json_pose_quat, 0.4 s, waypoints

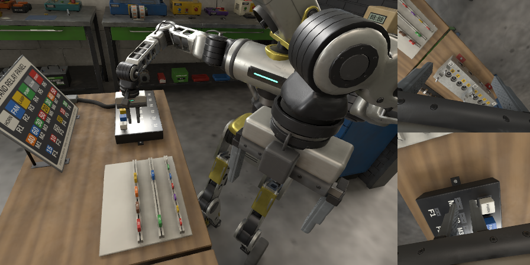R 274 -434 85, -1 0 -100, 83 -55 0, 22. L 464 192 368, 0 0 -100, 0 100 0, 110. Base. Camera 695 229 634, -62 -48 -62, -65 75 8
{"right": {"position": [0.274, -0.434, 0.085], "rotation": [0.000, -0.881, -0.474, 0.004], "gripper": 0.022}, "left": {"position": [0.464, 0.192, 0.368], "rotation": [0.000, 0.000, -1.000, 0.000], "gripper": 0.110}, "base": [0.000, 0.000, 0.000]}

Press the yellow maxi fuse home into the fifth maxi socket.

{"right": {"position": [0.362, -0.318, 0.084], "rotation": [0.002, -0.881, -0.474, 0.001]}}
